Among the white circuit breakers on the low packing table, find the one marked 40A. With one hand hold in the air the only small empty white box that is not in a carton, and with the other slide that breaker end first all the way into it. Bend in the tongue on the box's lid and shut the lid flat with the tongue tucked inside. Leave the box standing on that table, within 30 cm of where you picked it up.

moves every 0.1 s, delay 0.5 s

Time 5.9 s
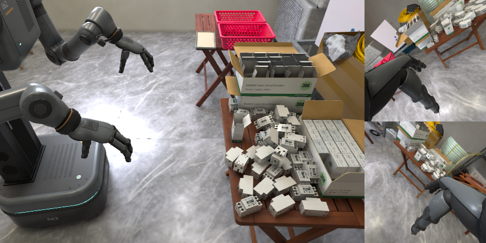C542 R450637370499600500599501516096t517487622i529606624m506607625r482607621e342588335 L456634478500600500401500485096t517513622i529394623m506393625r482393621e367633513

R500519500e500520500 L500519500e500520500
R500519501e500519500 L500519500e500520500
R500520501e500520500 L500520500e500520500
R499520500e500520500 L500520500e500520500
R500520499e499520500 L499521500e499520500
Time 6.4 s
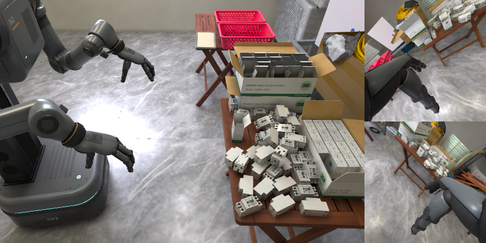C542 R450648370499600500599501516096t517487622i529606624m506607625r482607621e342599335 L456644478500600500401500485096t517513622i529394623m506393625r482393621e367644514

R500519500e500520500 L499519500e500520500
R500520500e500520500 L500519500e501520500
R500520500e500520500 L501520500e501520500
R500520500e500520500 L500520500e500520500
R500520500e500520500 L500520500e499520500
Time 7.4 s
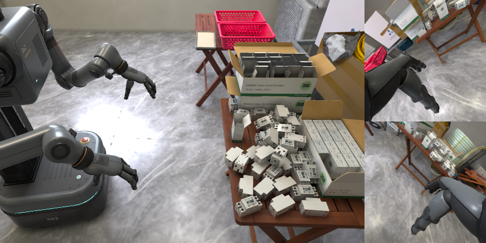C542 R450669370499600500599501516096t517487622i529606624m506607625r482607621e342621335 L456666478500600500401500485096t517513622i529394623m506393625r482393621e367666514

R500519500e500520500 L500519500e501520500
R500516500e500519499 L500516500e502520499
R500512500e500516499 L500512500e503518498
R500509500e500512499 L500509500e502513499
R500506500e500506500 L500506500e500507500
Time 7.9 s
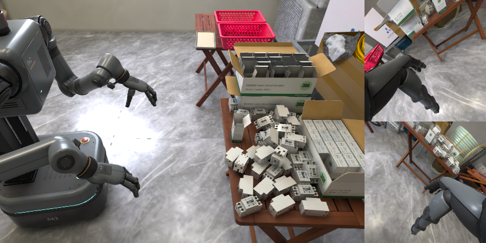C542 R450680370499600500599501516096t517487622i529606624m506607625r482607621e342632335 L456677478500600500401500485096t517513622i529394623m506393625r482393621e367677513

hold
hold
hold
hold
Rr501490501
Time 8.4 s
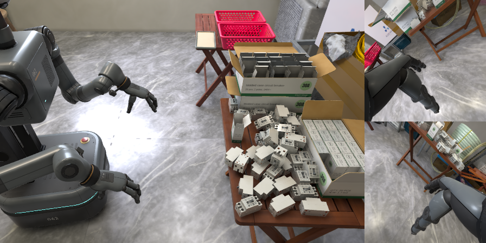C542 R450687370499600500599501516096t517487622i529606624m506607625r482607621e342639335 L456684478500600500401500485096t517513622i529394623m506393625r482393621e368685513

Rr504458495
Rr505436468
Rr504447448
Rr501474453
Rr500496474
Rr500500492
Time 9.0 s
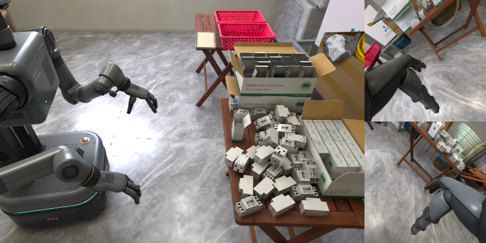C542 R450688370499600500599501516096t517487622i529606624m506607625r483593622e342639335 L456684478500600500401500485096t517513622i529394623m506393625r482393621e368685513

Rr500500497
hold
Lr501511502
Lr504542495
Lr505564468
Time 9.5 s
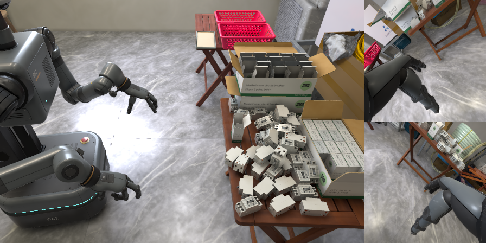C542 R450688370499600500599501516096t517487622i529606624m506607625r487540568e342639335 L456685478500600500401500485096t517513622i529394623m506393625r482393621e368685513

Lr504554450
Lr501526455
Lr500505476
Lr500501492
Rt500501500 Lr500500495
R506495498500502500500t500506502i499494501m500494500 Lr500499496
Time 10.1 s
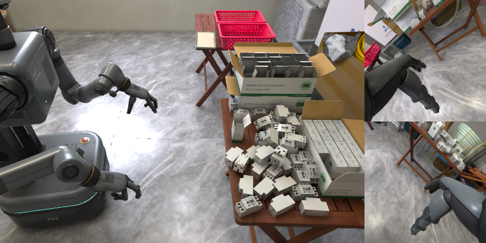C542 R450688370499600500599501516096t517487622i529606624m506607625r487540567e342639335 L456685478500600500401500485096t517513622i529394623m506393625r487456594e368685513

R515488495501506499500t500511502i499489501m500488500
R524481491502510499500t500514502i499489501m500488500
R532475489503513499500t500511500i499488500m500488500
R537471487503514498500t500509499i499488500m500488500
R538469487502515498500t500509499i499489500m500488500
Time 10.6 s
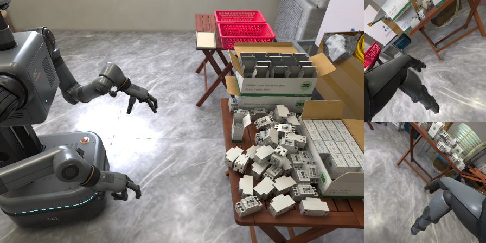C542 R451687370499600500599501515096t517488622i529605624m506606625r487540567e343639335 L456685478500600500401500485096t517513622i529394623m506393625r487460568e368685513

R538469487502515498500t500507500i500496500m500493500
R538469487503515498500t500511500i500496500m500496500r500500499
R539469486503515498500t500503500m500498500r500500499
R539469486502515498500t499500500i500499500m500499500r500501500
R538470487502515498500t500512499i499493500m500492499r500500499
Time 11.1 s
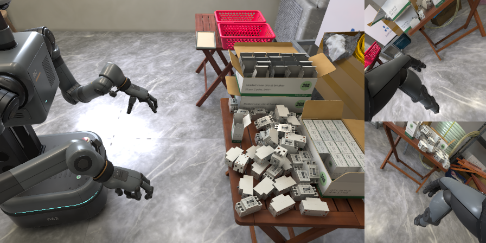C542 R468674364502600504600498491063t517506623i527585625m506586625r487540567e359641331 L456685478500600500401500485096t517513622i529394623m506393625r487460567e368685513

R538471487503515498500t500501500i500498500m500498500r500500501
R540477486503516497500t501511499i500494499m500494499r500500499
R541485486503516497500t500495500i500502499m500502500r500500501
R542495486503516498500i500502500
R543502485503517498500
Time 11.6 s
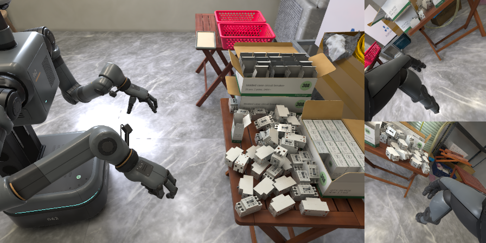C542 R490657356507599508593497463051t517513624i527581625m506581625r487541566e382634329 L456685478500600500401500485096t517513622i529394623m506393625r487460567e368685513

R544506485503517497500
R544508485503517497500
R545509486503518498500
R545510486502517498500
R545510487502517497500
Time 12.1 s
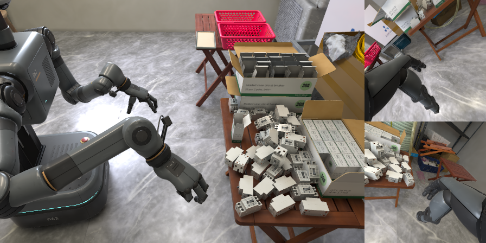C542 R513650348513599511577497436048t517515623i527580625m506579624r487540567e403630335 L456685478500600500401500485096t517513622i529394623m506393625r487460567e368685513

R543510488503517497500
R538509490502514498500e539480545
R530509493501511499500e534475546
R520505495500508499500e524478540
R509502499e512489522
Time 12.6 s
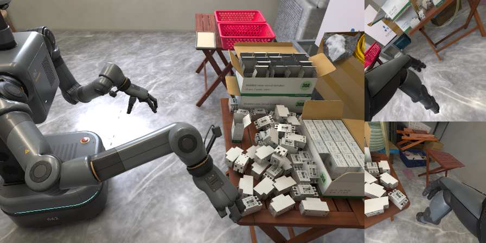C542 R537654339520597511552499414049t517514623i527580625m506580624r487540567e426630352 L456685478500600500401500485096t517513622i529394623m506393625r487460567e368685513

hold
L499499500
hold
hold
L500500500
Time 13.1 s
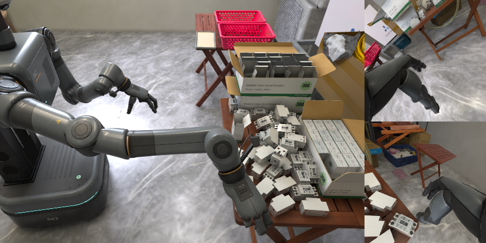C542 R551656335523597509535500406049t517514623i527580625m506580624r487540567e442619373 L456685478500600500401500485096t517513622i529394623m506393625r487460567e368685513

R501500501
hold
hold
hold
R498502505502500495500t500502500
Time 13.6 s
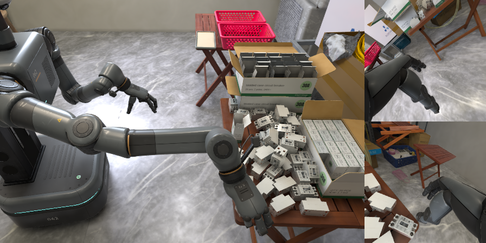C542 R551656335524597509535500406049t517514623i527580625m506580624r487540567e441619373 L456685478500600500401500485096t517513622i529394623m506393625r487460567e368685513

R496503509503500491500t500509500i500496500m500497500r500500499
R492504510504500488500t500502500i500498500m500498500r500500499
R492503514505500486500t500507500i500496500m500497500
R491504515506500485500t500497500i500499500m500499500r500500501
R491505515506500485500r500500501
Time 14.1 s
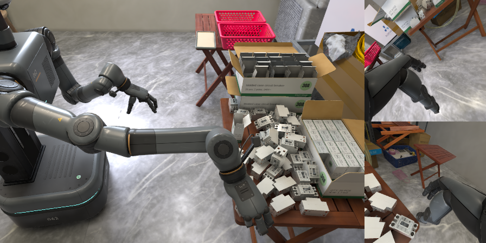C542 R551656336526596510535500406049t517514623i527580625m506580624r487540567e440622370 L456685479500600500401500485096t517513622i529394623m506393625r487460567e368685513

R492506514506500486500i500501500
R494508512505500488500
R497511508504500491500
R498514503503500493500
R499514500502500495500
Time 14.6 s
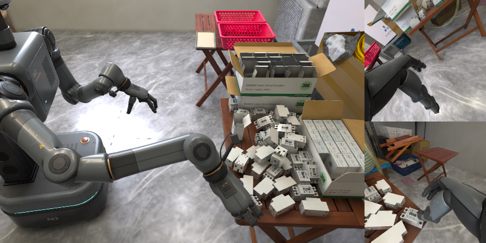C542 R547659344550585518535499406042t517518623i526576625m506577624r487540567e425635353 L456685478500600500401500485096t517513622i529394623m506393625r487460567e368685513

R499514500501500496500
R499513500501500496500
R499511499501500497500
hold
R500501500
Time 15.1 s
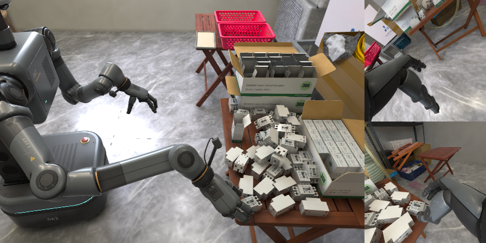C542 R546665348563574523535500406044t517516623i526577625m506577624r487540567e418643350 L456685478500600500401500485096t517513622i529394623m506393625r487460567e368685513

hold
hold
hold
hold
hold
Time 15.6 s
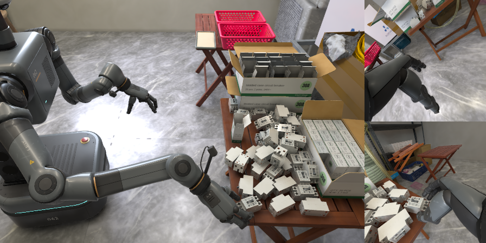C542 R546669348566571524535500406044t517516623i526577625m506577624r487540567e416646350 L456685478500600500401500485096t517513622i529394623m506393625r487460567e368685513

R500499499
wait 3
R499501501t500505500i500495500m500496500 Lt500495502i499505501m500506500
R499501502500499499500 Lt500489502i499511501m500511500
R499501503t500505500i500495500m500496500 Lt500489502i499511501m500512500
R499501502t500504500i500495500m500496500 Lt500490500i499512500m500512500
Rt500504500i500495500m500496500 L501499500t500490500i499512500m500512500e502499504
Ri500495500m500496500 L502498499t500490500i499511500m500511500e506498508
R500500501t500504500i500495500m500496500 L506494496498502500500t500495500i500504500m500505500e513496510
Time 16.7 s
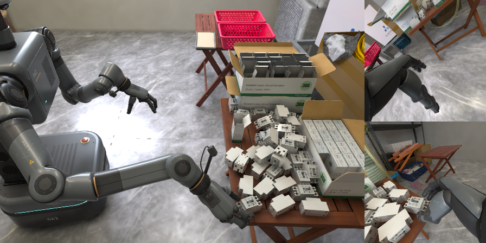C542 R546669348566571525536500407038t517519623i526574625m506574624r487540567e415646350 L456685478500600500401500485093t517509623i528400625m506398625r487460567e368685513

Rt500499500i500499500m500496501 L513489492496503500500t500496500i500503500m500504500e522493511
R499496500m500499501 L520483488495504501500t500497500i500501500e533489512
R498492500t500505499i500497499m500500499r500500499e499494495 L526478485494506501500t500497500e540484512
R497482500500499500500t501510498i500495499m500499498r500500497 L529475483492507500500i500502500m500502500e543479515
R495474501t501513498i499494499m500497498 L530474482492506500500t500494500i500504500m500504500r500500498e542475516
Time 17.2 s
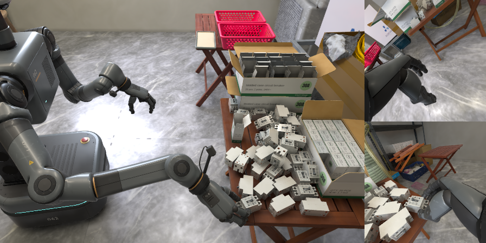C542 R545669349566571525536499407029t517523624i525568625m506569624r487540567e415646350 L458684477500600499401500486061t517493624i527416625m506415625r487460567e371684516

R492472507501497500500m500496499r500500497 L531474482492506501500t499500500i500501500m500501500r500501500e537477504
R490474514501495499500i499493498r500500497 L531474481492507501500t499500500i500499500m500499500r500500501e533477499
R487480526501491499500m500495499r500500497 L531474481491507500500r500500501e531476500
R485483537502487498500t502510498r500500497 L531473482491507500500e529476497
R484488544503485497500 L531474481492507500500e528473498
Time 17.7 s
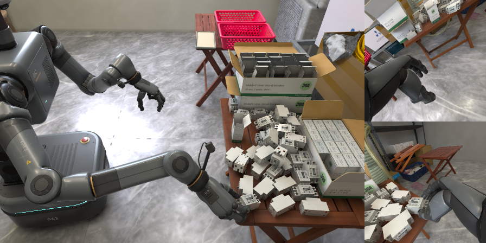C542 R544662349566571525536500407028t516524623i525568625m506568624r487540565e414643347 L471672469497599488400497496054t517490624i527419625m506418625r487460566e392674523

R484489546503484497500m500496499r500500497 L531475481492507500500e526472496
R484490547503483497500 L531475482492506500500e524471496
R483489547503483497500 L531475481491506500500e523470495
R483489546503483497500r500501498 L531475481491507500500e522469492
R484489546503484497500 L531475481492507500500e521465492
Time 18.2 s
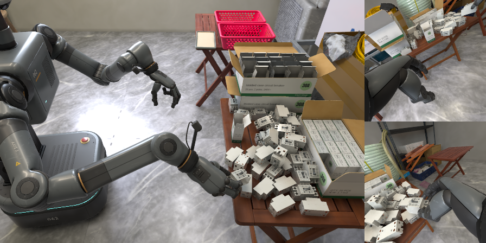C542 R537652365562568540553501415027t517524624i525567625m506568624r487540561e409641342 L488658458493596474401495510055t516489624i527418625m506418625r487460567e409660522

R484490547503484497500 L531475481492506500500e520462489
R484491547504483497500r500501499 L531475481492506500500e518458489
R484490546504483497500 L531476481492507500500e516454486
R485490544503485497500 L530477483492506500500e513456478
R487491537502487498500 L525480486493504499500e509464473
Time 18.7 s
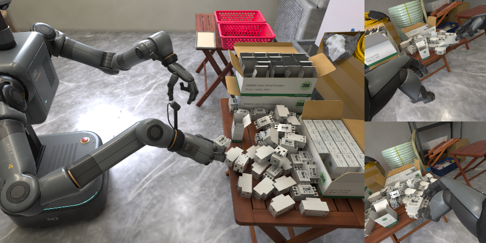C542 R527646391550562561576502435027t517524624i525567625m506568624r487541557e405641340 L505645448487591461403496523055t516489624i527418625m506418625r487460567e422642518

R490493528502490499500 L519486489495503499500
R495496515501495499500 L511493494
hold
R500500500
L500501500500500500500
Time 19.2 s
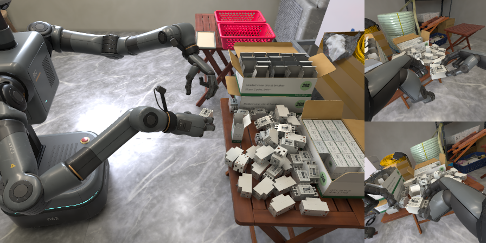C542 R519641416533556576591500460027t517524624i525567625m506568624r486542556e407641341 L521631438481585451406498534055t516489624i527418625m506417625r487460567e430619508

hold
hold
L499505501496500502500t500498500i500503500m500503500
L499510503492500504500t500495500i500505500m500505500
L500514503490500504500m500505500
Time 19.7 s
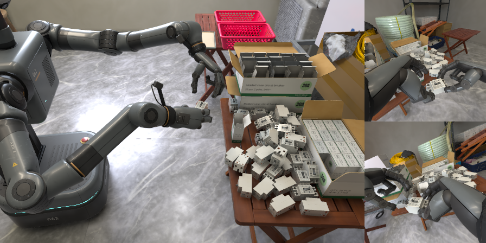C542 R517640420530555578593500464027t517524624i525567625m506568624r486542556e408641342 L523630436480584449407500536055t516489624i527418625m506417625r487460567e430614503

L499515501490500504500t500496500i500505500m500505500
L497514496493500503500t500496500i500505500m500505500
L496512493t500496500i499505500m500505500
L497508493t500496500i499505500m500505500
L498505496t500495500i499505500m500505500
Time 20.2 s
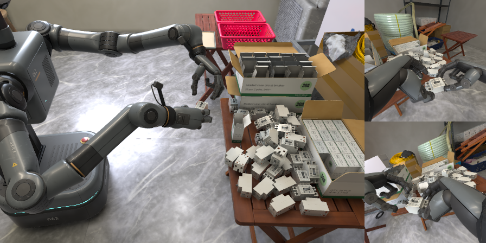C542 R517640420530555578593500464027t517524624i525567625m506568624r486542556e408641342 L523633437477578441407499536048t516486624i526422625m506422625r487460567e430618505

Lt500495500i499506500m500505500
Lt500495500i500500499m500499500
Lt500495500i500499500m500498500
Lt500494500
Lt500494500
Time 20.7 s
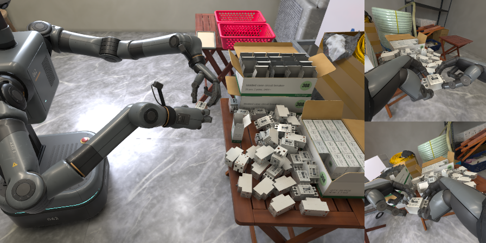C542 R517640420530555578593500464027t516524624i525567625m506568624r486542556e408641342 L522639434475573437407499536036t516481624i526428625m506428625r487460567e429623505

Lt500495500
Lt501496499i500504499m500504499
Lt501489496i499509498m500508497r500500498
Lt502481493i499512497m500511496r500500497
Lt502479493i499512497m500510497
